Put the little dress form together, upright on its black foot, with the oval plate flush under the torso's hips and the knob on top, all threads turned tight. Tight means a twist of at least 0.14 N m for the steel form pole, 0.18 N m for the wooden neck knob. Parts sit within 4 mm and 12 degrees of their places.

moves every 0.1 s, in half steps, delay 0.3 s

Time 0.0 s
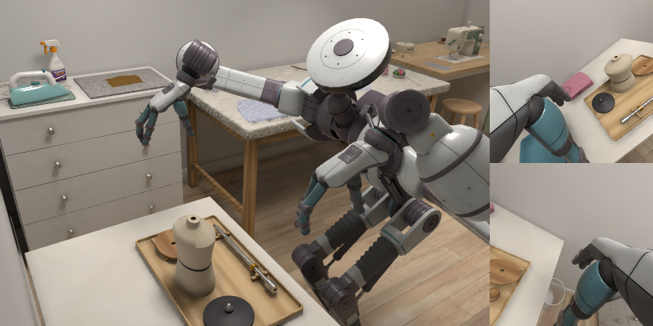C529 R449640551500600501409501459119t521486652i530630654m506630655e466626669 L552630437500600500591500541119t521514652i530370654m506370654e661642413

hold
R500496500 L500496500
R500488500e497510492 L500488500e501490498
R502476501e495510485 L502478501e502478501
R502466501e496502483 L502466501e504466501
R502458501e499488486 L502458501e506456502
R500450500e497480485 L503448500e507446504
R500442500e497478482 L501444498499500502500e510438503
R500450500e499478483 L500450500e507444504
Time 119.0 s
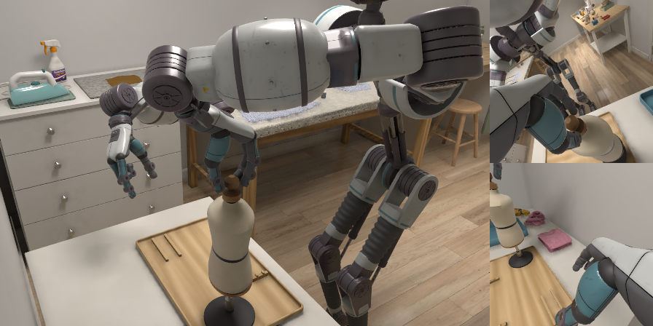C529 R436656511546587484466500406060t521503653i522612654m509555593e481641632 L498610440500600499428499431034t522470653i534415654m509415654e585540426

L501498498503376503500e632514469
L503498500503380503500
L503498503503388503500e616494491
L502498504503400503500e597482501
L499496504502410504500e577466511
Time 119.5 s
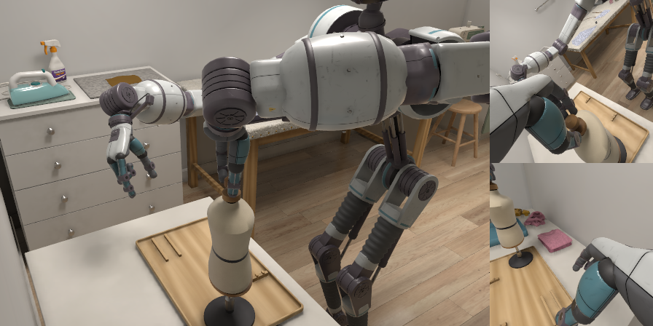C529 R436656511546587484466500406060t521503653i522612654m509555593e481641632 L499610440501600498523498403034t522470653i534415654m509415654e611543417

L499498504502420504500e562472511
L500498503500428503500e547488506
L502500501502434501500e535508499
L500500500502438501500e526520494
L499500502502438501500e518524492
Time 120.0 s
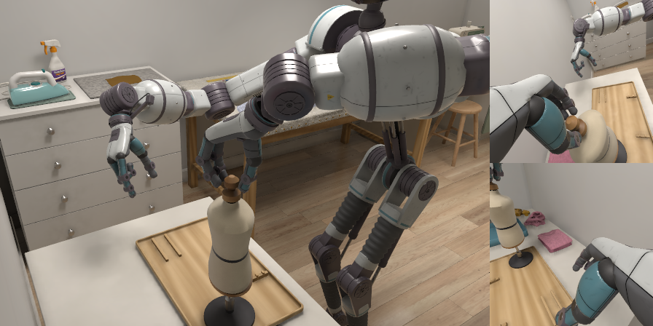C529 R437656511546587484466500406060t521503653i522612654m509555593e481641632 L499610440501600500589499453034t522470653i534415654m509415654e632538418

L500500503500434500500e505526491
L500500503498432499500e494530489
L499500502498432499500e481530489
L500500500498424499500e464526490
L500500500498412499500e441522492
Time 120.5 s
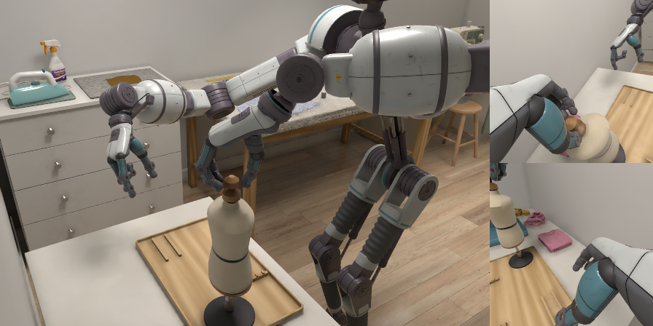C529 R437656511546587484466500406060t521503653i522612654m509555593e481641632 L500610440501600501600499508034t522470653i534415654m509415654e638542417

L499500502498402499500
L497502503497396497500
L497500503498390496500
L497500503498382496500e370444538
L497498500498376496500e366448546
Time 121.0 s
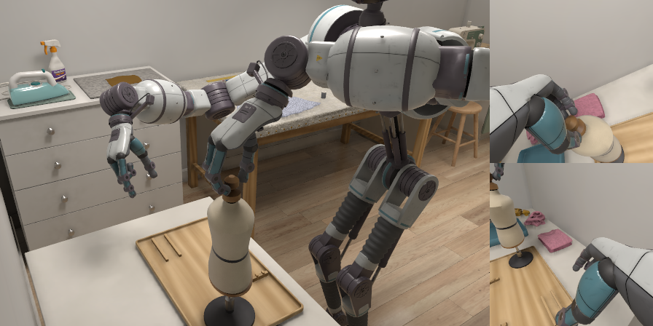C529 R437656511546587484466500406060t521503653i522612654m509555593e481641632 L500610441499600502571499571034t522470653i534415654m509415654e628547414

L497498500500374494500e373448552
L497500500500374494500t500499500i500501500m500501500e382464551
L498500499500374494500t500496500i500504500m500504500
L499498502500382494500e418480543
L498498499501422496500t500496500i500505500m500504500e447472537
